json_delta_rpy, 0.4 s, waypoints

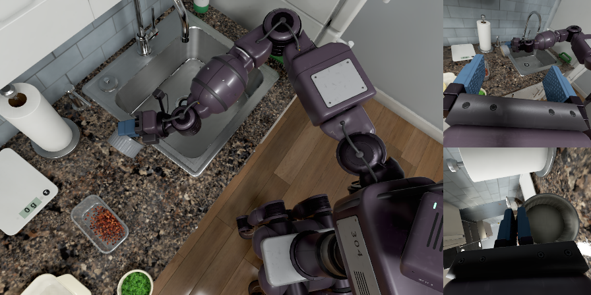R 688 -416 1073, 95 -8 -29, -29 -9 -95, 6. L 508 87 1338, 28 -96 -7, -96 -28 1, 94. Camera 574 -70 1802, -18 -34 -92, -98 15 14

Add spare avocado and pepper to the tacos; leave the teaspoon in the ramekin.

{"right": {"position": {"x": -37.9, "y": -115.9, "z": -8.8}, "rotation": {"roll": -17.5, "pitch": 17.7, "yaw": 3.1}, "grip": 0.00}, "left": {"position": {"x": -0.2, "y": 0.1, "z": 0.1}}}
